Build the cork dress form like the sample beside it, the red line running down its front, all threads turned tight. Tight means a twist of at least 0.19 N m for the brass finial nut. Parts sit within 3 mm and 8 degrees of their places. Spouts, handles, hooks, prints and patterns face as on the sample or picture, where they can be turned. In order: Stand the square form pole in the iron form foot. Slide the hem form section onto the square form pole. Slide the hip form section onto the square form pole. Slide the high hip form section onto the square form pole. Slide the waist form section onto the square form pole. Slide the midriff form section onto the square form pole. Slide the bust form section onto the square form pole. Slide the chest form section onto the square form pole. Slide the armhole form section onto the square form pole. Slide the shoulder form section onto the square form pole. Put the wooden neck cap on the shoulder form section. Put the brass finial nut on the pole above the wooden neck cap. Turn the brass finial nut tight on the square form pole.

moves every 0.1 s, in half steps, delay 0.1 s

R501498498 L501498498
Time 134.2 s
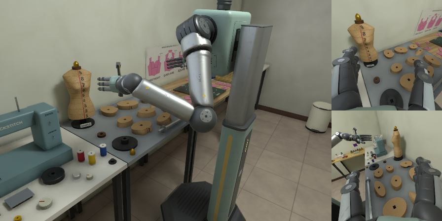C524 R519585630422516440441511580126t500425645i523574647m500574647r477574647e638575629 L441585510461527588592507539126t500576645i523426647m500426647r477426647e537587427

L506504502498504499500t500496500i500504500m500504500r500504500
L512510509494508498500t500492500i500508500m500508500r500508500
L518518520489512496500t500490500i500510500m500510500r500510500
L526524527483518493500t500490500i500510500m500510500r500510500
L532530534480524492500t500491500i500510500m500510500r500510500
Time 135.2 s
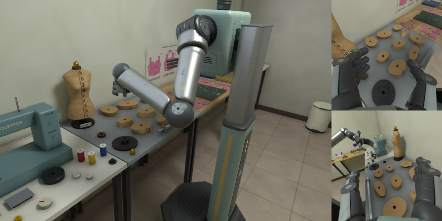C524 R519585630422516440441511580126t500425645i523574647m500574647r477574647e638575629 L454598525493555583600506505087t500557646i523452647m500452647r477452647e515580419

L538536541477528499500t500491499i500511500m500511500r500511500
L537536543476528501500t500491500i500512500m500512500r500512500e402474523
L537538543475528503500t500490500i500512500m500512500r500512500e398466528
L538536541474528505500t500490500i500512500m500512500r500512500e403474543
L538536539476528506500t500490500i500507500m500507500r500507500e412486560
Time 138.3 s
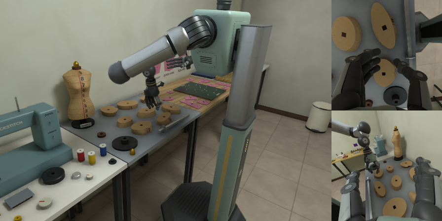C524 R519585629422516439440512579126t500425645i523574647m500574647r477574647e638575629 L488635562515598515566501425029t500524645i523478647m500478647r477478647e453564485

B480479542
B475472553
B470467562
B467464569
B466462573
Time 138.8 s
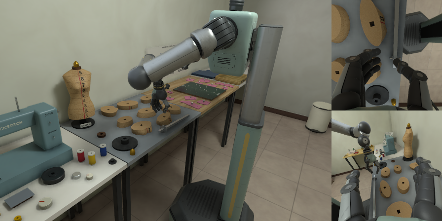C524 R518585622435516426426511567126t500425645i523574647m500574647r477574647e635575642 L501635550512598518579501439029t500524645i523478647m500478647r477478647e477564469

B466461574
B468463571
B470466565
B473470558
B478476548
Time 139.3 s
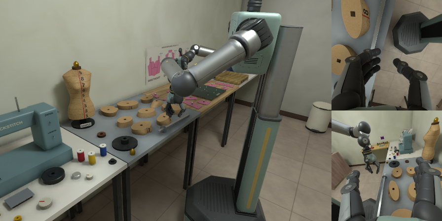C524 R518585611457516411411511545126t500425645i523574647m500574647r477574647e626575662 L521635538507598520592501462029t500524645i523478647m500478647r477478647e520564453

B484483535
B490490521
B496496509
hold
hold
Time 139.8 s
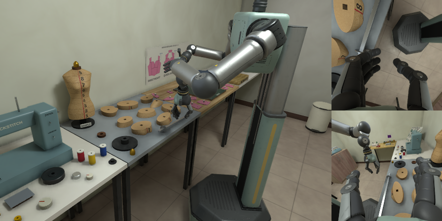C524 R519585608466516408408511536126t500425645i523574647m500574647r477574647e620575670 L528635534505598521596501471029t500524645i523478647m500478647r477478647e539564449

hold
hold
hold
hold
hold
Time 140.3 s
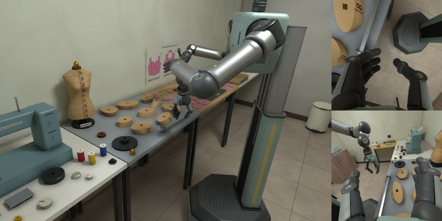C524 R519585608465516408408511537126t500425645i523574647m500574647r477574647e620575670 L528635534505598521596501470029t500524645i523478647m500478647r477478647e539564450

L500500500
L497504514497504501500e484492524
L494510530492510503500e466482547
L491516550488514504500e450472577
L487524566485518505500e445462601
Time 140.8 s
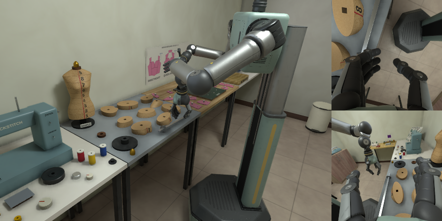C524 R519585607465516408408511537126t500425645i523574647m500574647r477574647e620575670 L527637539505599516594501466029t500524645i523478647m500478647r477478647e536562455

L482528577484522507500e446450625
L480530582482524508500e455444639
L483526575483522510500e473450638
L487522564486518509500e489456620
L490516548491514507500e499466594
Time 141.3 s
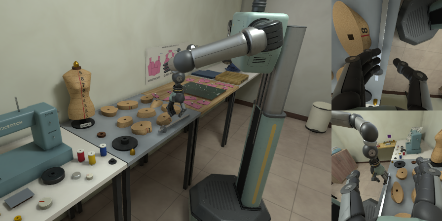C524 R518585608465516408408511537126t500425645i523574647m500574647r477574647e620575670 L521645560500600500585500447029t500524645i523478647m500478647r477478647e523549488

L491510533494510504500e505482562
L496504516497506503500
L501500503499502502500
hold
hold
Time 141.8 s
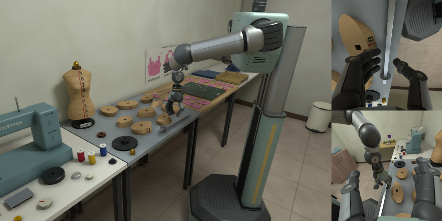C524 R518585608465516408408511537126t500425645i523574647m500574647r477574647e620575669 L519647566497600495582500442029t500524645i523478647m500478647r477478647e523545504

L503514497
L504528495
L504542495
L503546497502500501500
L504546495
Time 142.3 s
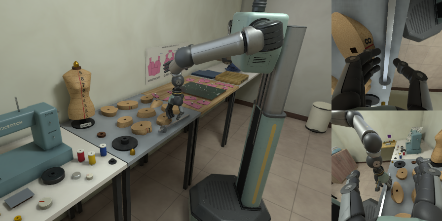C524 R519585608465516408408511537126t500425645i523574647m500574647r477574647e620575669 L520654566497600495582500442029t500524645i523478647m500478647r477478647e525548504

L501538496
L503528499
L503518499
L501510498
L501502498
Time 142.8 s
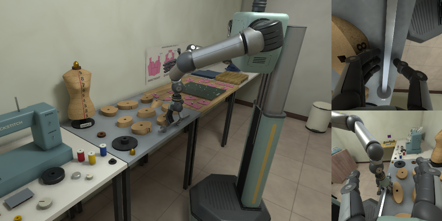C524 R519585608465516408408511537126t500425645i523574647m500574647r477574647e620575669 L520663566497600496581500442029t500524645i523478647m500478647r477478647e527554505

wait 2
Lt500499500i500502500m500502500r500502500
Lt500495500i500505500m500505500r500505500
Li500506500m500506500r500506500
Lt500496500i500506500m500506500r500506500
Lt500495500i500506500m500506500r500506500
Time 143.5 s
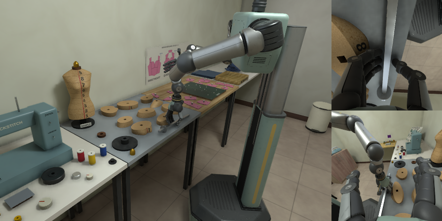C524 R519585608465516408408511537126t500425645i523574647m500574647r477574647e620575670 L520663566497600496582500442020t500521645i523482647m500482647r477482647e527554505

Li500506500m500506500r500506500
Lt500496500i500506500m500506500r500506500
Li500506500m500506500r500506500
Lt500495498i500503498m500503498r500503498
Lt500482492i500508496m500508496r500508496
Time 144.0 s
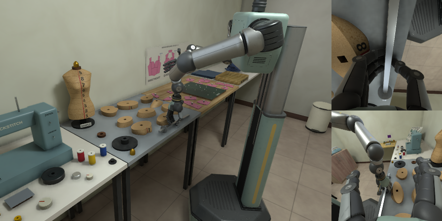C524 R519585608465516408408511537126t500425645i523574647m500574647r477574647e620575670 L520663566497600496582500442011t500518645i523489648m500489648r477489647e527554505

Lt500471484i500514493m500513493r500513493
Lt500469483i500516493m500516493r500516493
Li500517492
Lt500471484
Lm500517492r500517492
hold
L501494498
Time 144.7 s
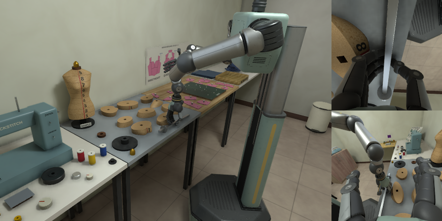C524 R518585608465516408408511537126t500425645i523574647m500574647r477574647e620575669 L520663566497600496582500442008t500515644i523489647m500489646r477489646e527554505

L501482498
L501468498
L503452497e487470495
L501436496501498498500e483462489
L490422487506492496500e478460463
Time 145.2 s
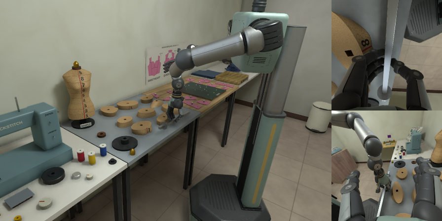C524 R518585608465516408408511537126t500425645i523574647m500574647r477574647e620575669 L520655565497600496582500442008t500515644i523489647m500489646r477489646e526551504

L477422476514486493500e477462435
L466438467520482488500
L462460461523478485500
L460474460525476486500
L462476461524476488500
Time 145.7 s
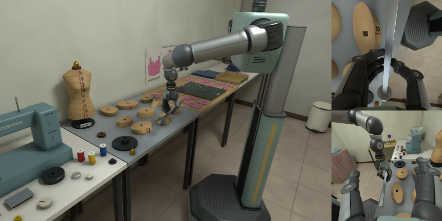C524 R518585607465516408408511537126t500425645i523574647m500574647r477574647e620575669 L512640558505599512590500456008t500515644i523489647m500489646r477489646e521543485

L460474460525474491500
L462476461527474491500
L462478459527476491500
L461476458526476493500
L460476460527476496500
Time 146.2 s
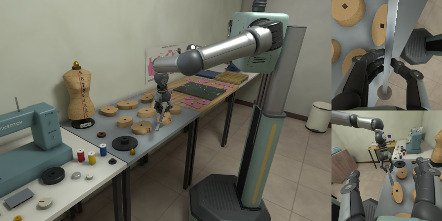C524 R519585608465516408408511537126t500425645i523574647m500574647r477574647e620575670 L501633549508593537598500478008t500515644i523489647m500489646r477489646e525545460

L462476459529474497500
L464476460529474497500
L464476460529476498500e537506439
L462478461528476500500
L462478461527476502500
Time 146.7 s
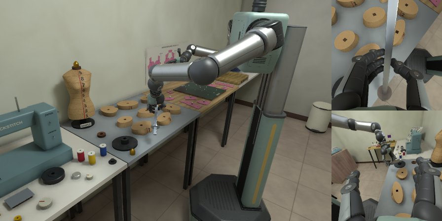C524 R519585607465516408408511537126t500425645i523574647m500574647r477574647e620575670 L490627538499579561600500502008t500515644i523489647m500489646r477489646e536547441

L465478463526476504500
L465476463528474505500
L465476463528474505500
L464478460527476507500
L464478462527476509500
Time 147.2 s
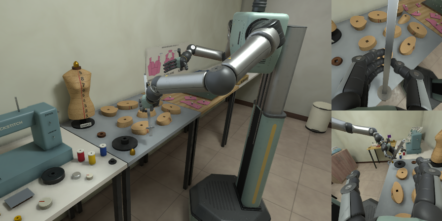C524 R519585607465516408408511537126t500425645i523574647m500574647r477574647e620575670 L479621529480561577597500525008t500515644i523489647m500489646r477489646e548551428

L464478462526474510500
L465478464526474510500
L465478464525474512500
L465478464525476514500
L465478464525476514500e524520494
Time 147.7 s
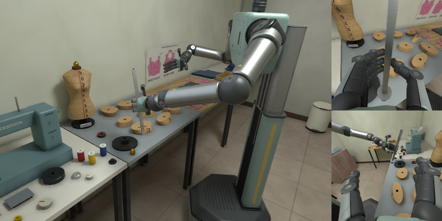C524 R519585607465516408408511537126t500425645i523574647m500574647r477574647e620575670 L468615519456538581588500548008t500515644i523489647m500489646r477489646e559557422

L465478464524474516500
L464478466524474516500
L464478466523476518500
L465480469520476519500
L469496470517478517500
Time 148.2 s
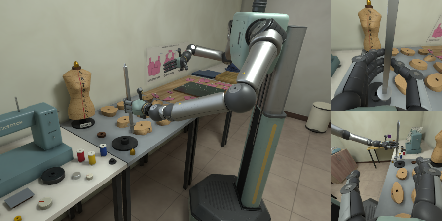C524 R518585607465516408408511537126t500425645i523574647m500574647r477574647e620575670 L457609509434512574575500566008t500515644i523489647m500489646r477489646e565564422

L475514477514482514500
L486530486510488508500
L498532495
L503520499
hold
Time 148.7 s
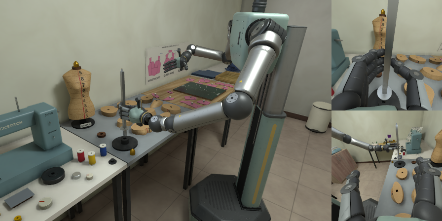C524 R518585607465516408408511537126t500425645i523574647m500574647r477574647e620575670 L452614504426500567567500574008t500515644i523489647m500489646r477489646e567574429

hold
L502506501
L502514501
L501514503
L499510502
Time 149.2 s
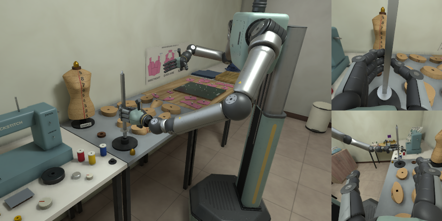C524 R518585607465516408408511537126t500425645i523574647m500574647r477574647e620575670 L452617505426500567567500574008t500515644i523489646m500489646r477489646e567575430

L499508502
L501506503
L502506501
L503506499
hold
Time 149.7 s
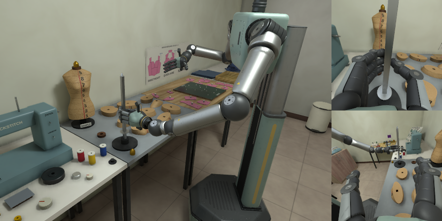C524 R518585607465516408408511537126t500425645i523574647m500574647r477574647e620575670 L451619505426500567567500574008t500515644i523489646m500489646r477489646e566577432

hold
L503498499
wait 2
L503508499499498502500
L504516500
L506520502
L503516499
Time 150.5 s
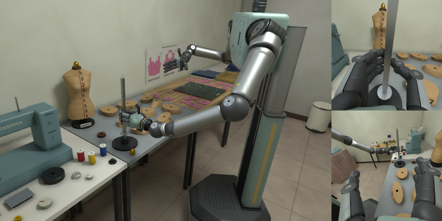C524 R519585607465516408408511537126t500425645i523574647m500574647r477574647e620575670 L452622505425500566566500575008t500515644i523489646m500489646r477489646e567578434

L503512499
L503508499
hold
hold
R490510503502504501500t500501500i500499500m500499500r500499500 Lt500478489i500513494m500513494r500513494
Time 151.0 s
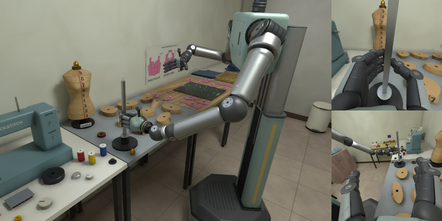C524 R519585607465516408408511537126t500425645i523574647m500574647r477574647e620575670 L452625505425500566566500575008t500515644i523489646m500489646r477489646e566580436

R473522509506510500500t500502500 L501500498t500492497i500505498m500505498r500505498
R456532513509516499500t500509503i500496501m500496501r500496501 Lt500501500i500499500m500499500r500499500
R444544516512520498500t500501500i500499500m500499500r500499500
R436554520513524499500t500502500i500499500m500499500r500499500 Li500499500m500499500r500499500
R428558523515526500500t500513503i500493502m500493502r500493502 L503500499t500500499
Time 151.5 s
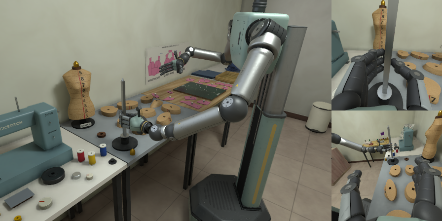C524 R509593610456522413412509547124t500429646i523571647m500571647r477571647e617577668 L452625505425500566566500575012t500517644i523487647m500487647r477487647e566580436

R426560522516528498500t500499499i500500499m500500499r500500499 Lt500502500i500497500m500497500r500497500
R426560522517528496500t500502500i500499500m500499500r500499500 L505498498499500502500t500507500i500491499m500492499r500492499e496496500
R425560522515528495500t500509502i500495501m500495501r500495501 L516494487t500512501i500489500m500489500r500489500e504492489
R425560522515530495500t500496498i500501499m500501499r500501499 L527492474t500513501i500488500m500487500r500487500e517488474
R425560522516530493500 L545490462t500511500i500490500m500489500r500489500
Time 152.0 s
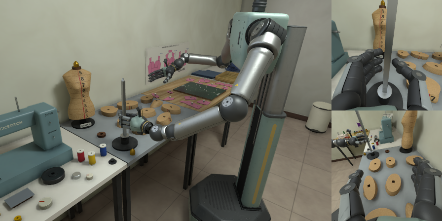C524 R488610617437534430426504568116t500434647i523568648m500568648r477568648e609583663 L453625504425500566566501575025t500523644i523480646m500480646r477480646e567579435

R426560522514528493500 L559486450t500506500
R425560522514528493500 L569490439t500502500
R425560520514530491500 L573492435
R423562521514530491500 L572496438
R425562522513530490500 L562496447
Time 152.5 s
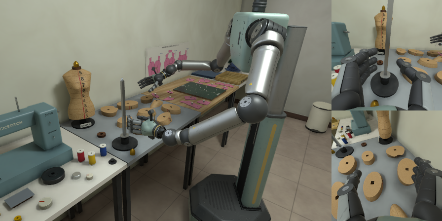C524 R466627624425547454447498585123t500429645i523570646m500570646r477570646e596589654 L469623490425500566566501575045t500532645i523470646m500470646r477470646e579573421

R425560522513530490500 L546498460
R423560521513530490500 L535500473e514484486
R430554519511528489500 L518500488
R439548517508524490500 L506498496
R455536515505518493500
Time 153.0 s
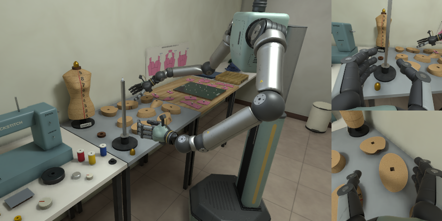C524 R445644630421558480470492595123t500429645i523570646m500570646r477570646e578591642 L480623480425500566566501575045t500532645i523470646m500469646r477470646e586567415

R470524510504514495500
R485510505
hold
hold
hold
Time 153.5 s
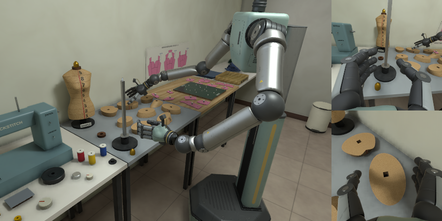C524 R438650632422561490480490597123t500429645i523570646m500570646r477570646e570590636 L480623480425499566566501575045t500532645i523470646m500469646r477470646e586567415

hold
hold
hold
R503496503 L501498503
hold
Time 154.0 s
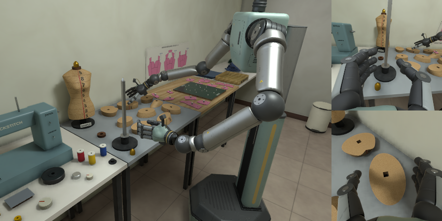C524 R438650632422561490480490597123t500429645i523570646m500570646r477570646e570590636 L480623480425499566566501575045t500532645i523470646m500469646r477470646e586567415

hold
hold
hold
hold
hold
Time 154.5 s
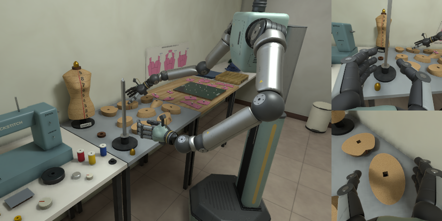C524 R438650633422561490480490597123t500429645i523570646m500570646r477570646e570590636 L480623481425499566566501575045t500532645i523470646m500469646r477470646e586567415

R496512500500502500500
R489528500
R492538499
R496540499
R500534500
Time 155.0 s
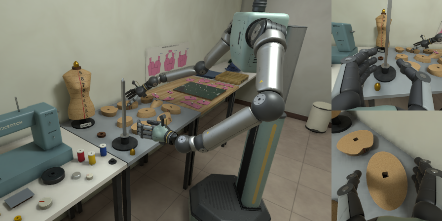C524 R436655633422561491481490598123t500429645i523570646m500570646r477570646e566589634 L480623481425499566566501575045t500532645i523470646m500469646r477470646e586567415

R503524499
R504512500
hold
hold
Rt500503500i500498500m500498500r500498500
Rt500506500i500494500m500494500r500494500
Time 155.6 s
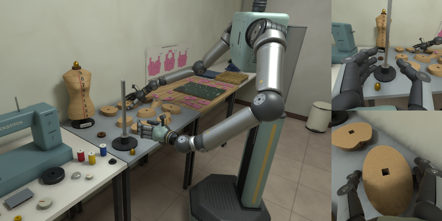C524 R436661633422561491481490598122t500430645i523569646m500569646r477569646e563588631 L480623481425499566566501575045t500532645i523470646m500469646r477470646e586567415

Rt500509500i500491500m500491500r500491500
Rt500510500i500490500m500490500r500490500
Rt500508500i500490500m500490500r500490500
Ri500495500m500499500r500495500
Rt500494500i500495500m500501500r500500501
Rt500504502i500497501m500495501r500496501
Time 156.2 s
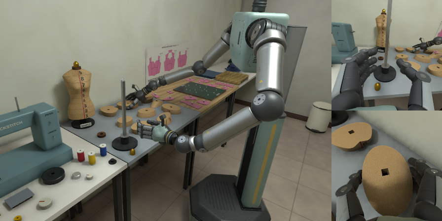C524 R436661633422561491481490598104t500438645i523555647m500560646r477557646e563588631 L480623481425499566566501575045t500532645i523470646m500469646r477470646e586567415

Rt500515502i500493501m500489501r500491501
Rt500526501i500488500m500484501r500485500
R502496501m500485501r500486500
R502484501t500524500i500492500m500482501r500483500
R502468501m500481501
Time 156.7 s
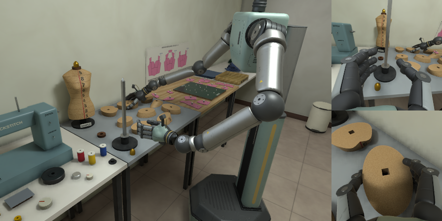C524 R436661633422561491481490598101t500440646i523543647m500559646r477556647e563588631 L480623481425499566566501575045t500532645i523470646m500469646r477470646e586567415

R504452501e516502519
R504440495t500522501m500482501e517502522
R504426478501500498500t500519501i500501500m500484501r500485501e520506514
R506420459t500516501i500503500m500486501r500487501e517508505
R505418439501498498500t500513501i500504500m500488501r500489501e510508497
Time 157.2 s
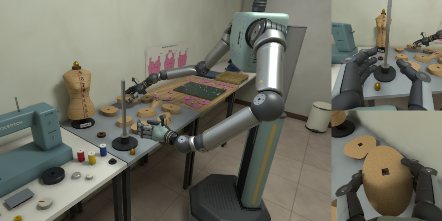C524 R436646629422562491481490598101t500440645i523541647m500559646r477556647e569590636 L480623481425499566566501575045t500532645i523470646m500469646r477470646e586567415

R507422429501498496500t500511501i500504500r500490501
R506424425501496496500i500503500r500489501
R506426427501496498500
R504424426501496498500t500514502m500487501
R504424424501494498500t500515502i500499500r500488501
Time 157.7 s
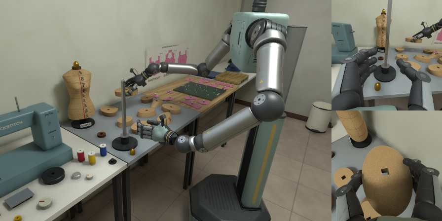C524 R437625610424564490478489597102t500439645i523545647m500558646r477556647e570592633 L480623481425499566566501575045t500532645i523470646m500469646r477470646e586568415

R503426428503494499500t500517502m500486501e471492476
R503426428501494498500t500518501i500498500r500488500e467490474
R501424427500492500500
R501424427500490500500
R498426428500490500500t500516502
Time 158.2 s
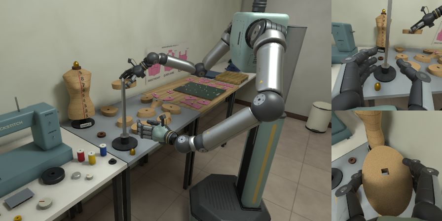C524 R438605589426565486472488595101t500439645i523544647m500558646r477556646e563590625 L480623481425499566566501575045t500532645i523470646m500469646r477470646e586568415

R498426428500490500500
R500428425500488500500t500514502i500501500m500487501r500489501
R502432425499488502500t500514501m500488501
R505434422499488502500i500502500e467476452
R509438418499488502500e469474453
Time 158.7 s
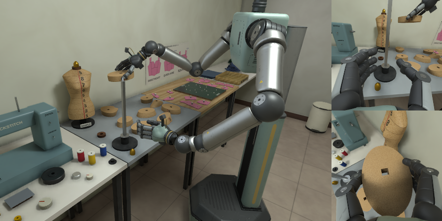C524 R437586568427565478462488592102t500439645i523544647m500558646r477556646e554586611 L480623480425499566566501575045t500532645i523470646m500469646r477470646e586568415

R513442415497490501500e472476450
R515448413497490501500
R518452412497490501500
R520454411497490501500
R525460411497490501500t500515502i500499500
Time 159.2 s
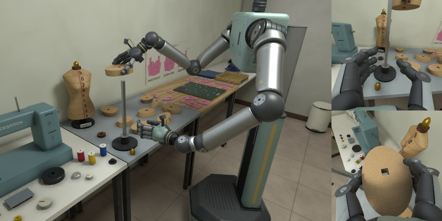C524 R441572543429564470454489588102t500439645i523545647m500558646r477556646e548581597 L480623481425499566566501575045t500532645i523470646m500469646r477470646e586567415

R526464407497490503500t500516502r500488501
R529468406497492503500m500487501e486478471
R530470409497492501500e485476473
R529476417497492501500
R526486431497494501500
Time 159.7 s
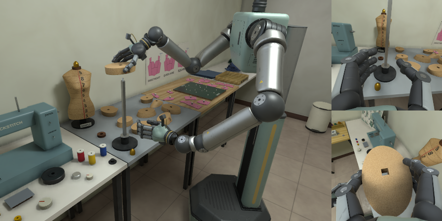C524 R448564517431562463447490584101t500439645i523545647m500558646r477555646e545575586 L480623481425499566566501575045t500532645i523470646m500469646r477470646e586567415

R518506455499496502500
R511522478
R505516498
R503504503498498499500
hold
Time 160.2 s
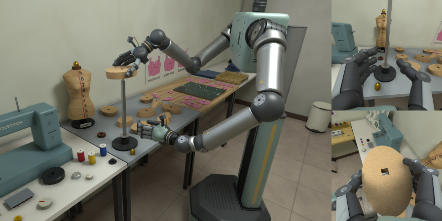C524 R450566508431561461445490583101t500439645i523545647m500558646r477555646e544574584 L480623481425499566566501575045t500532645i523470646m500469646r477470646e586567415

hold
hold
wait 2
R505496504
hold
R503496503
